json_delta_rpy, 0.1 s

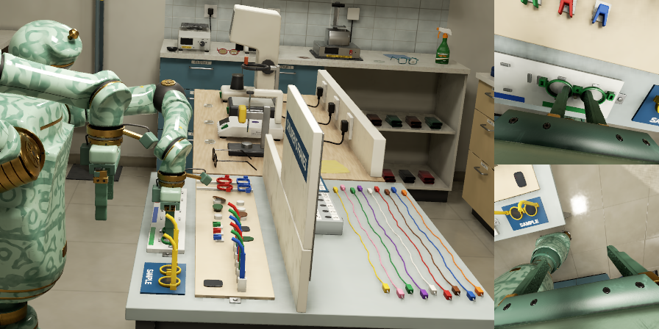R 286 -379 227, 0 0 -100, 0 -100 0, 110. L 404 29 20, 0 0 -100, 0 -100 0, 29. Base. Camera 437 -1874 751, 7 96 -28, 100 -6 6

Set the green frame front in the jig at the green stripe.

{"left": {"grip": 0.19}}
